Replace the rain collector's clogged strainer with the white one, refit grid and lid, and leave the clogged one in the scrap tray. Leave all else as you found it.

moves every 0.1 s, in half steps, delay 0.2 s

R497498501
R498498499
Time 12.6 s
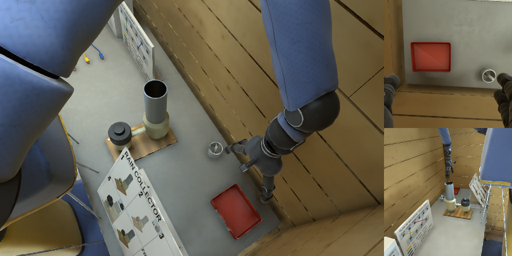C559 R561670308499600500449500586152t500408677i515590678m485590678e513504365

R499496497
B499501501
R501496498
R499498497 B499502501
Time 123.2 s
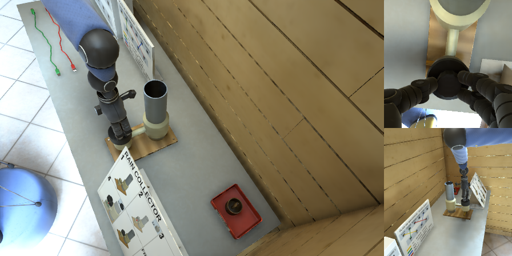C559 R453695355500600500540500408030t500472676i515524677m485526678e390555424

R497496499500596500500
R497496499502596499500e523470480
R497496499502598499500
R499496498502598499500
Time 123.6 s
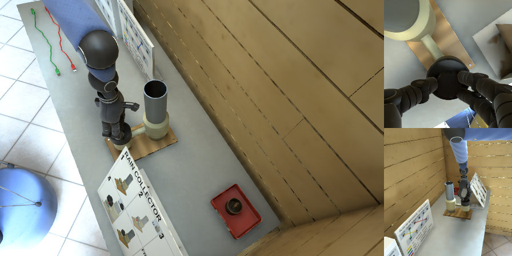C559 R453695355500600500478500402030t500472676i515524677m485526678e392549422

R497496499500600500500e524468478
R497498499500600500500
R497498499502598499500
R497498499501598497500e523470476
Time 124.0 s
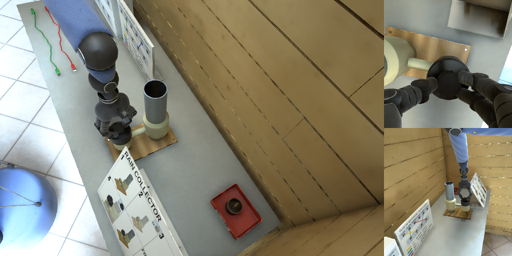C559 R453695354500600500412499452030t500473676i515524677m485526678e397539417

R497498499502600499500
R497498499502600499500
R499498498500598500500
R497498499499598498500e524470470
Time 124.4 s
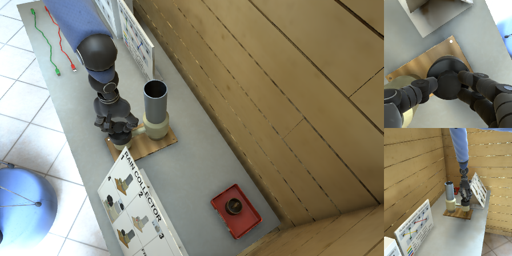C559 R453695354500600500401500516030t500472676i515524677m485526678e401533413

R497498499499598498500
R497498499502600499500
R499498498502594499500
R499498498499586498500
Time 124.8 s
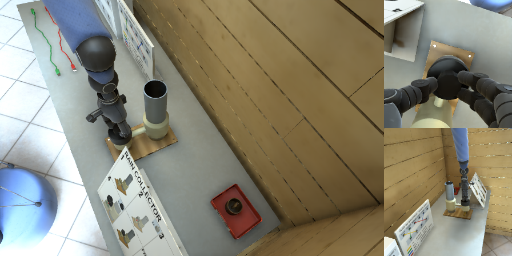C559 R453695354500600500447500585030t500473676i515524677m485526678e407523405

R499498498499560498500
hold
R499498498500504500500
hold
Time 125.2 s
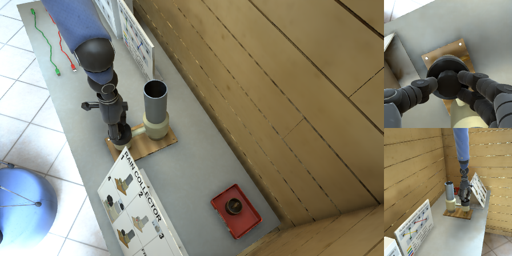C559 R453695354500600500496500600030t500473676i515524677m485526678e409519401

Rt500526489i500482494m500480493
Rt500513496i500491498m500490498
Rt500499500i500500501m500500501
Rt500498500i500501500m500501500
Rt500498500i500503500m500502500
Rt500497499i500504499m500504499
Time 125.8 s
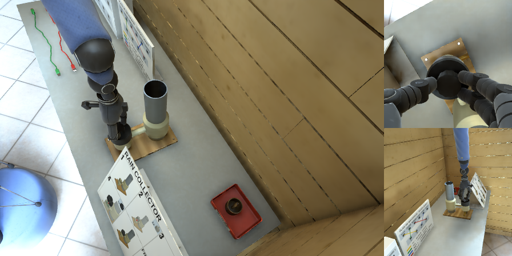C559 R453695354500600501498499600034t500470677i515526678m485527678e409519400

Rt500495500i500507500m500506500
Ri500507500
hold
Ri500502500
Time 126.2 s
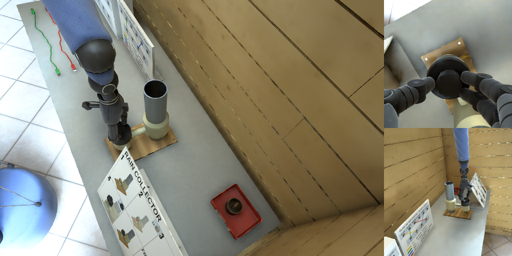C559 R453695354500600500498500600044t500466676i515532678m485532678e409519401

hold
R497496499500480500500
R497496499499448498500e492524517
R497498499499422498500
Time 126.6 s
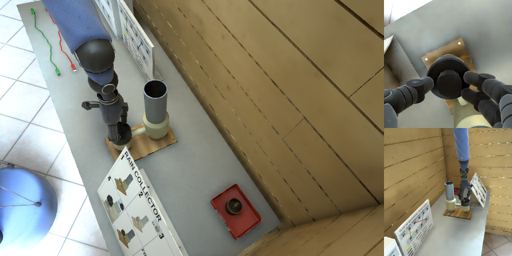C559 R453695354500600500491500600047t500465676i515534678m485533678e409520401

R497498499500408500500
R500496500500402500500e489538524
R499498498500402500500
R499496498500400500500
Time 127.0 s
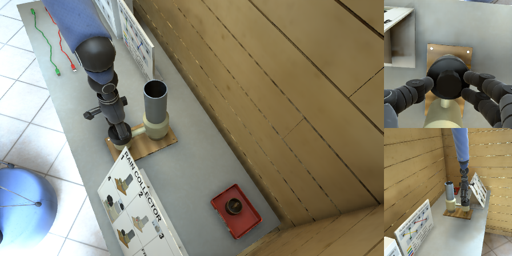C559 R453695354500600500439500580047t500465676i515534678m485533678e405525406

R497498499500400500500
R497496502499400498500e485540521
R498496501499402498500
R498496501500402500500
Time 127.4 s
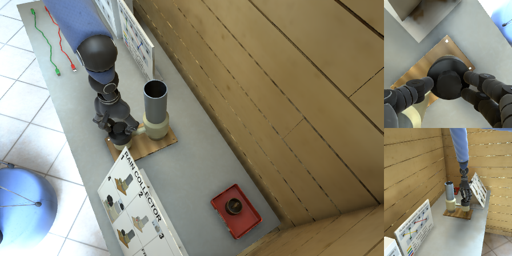C559 R453695354500600500401500516047t500465676i515534678m485534678e401533413

R497498499500400500500
R497498499500400500500e489542516
R497498499500400500500
R496496500500400500500
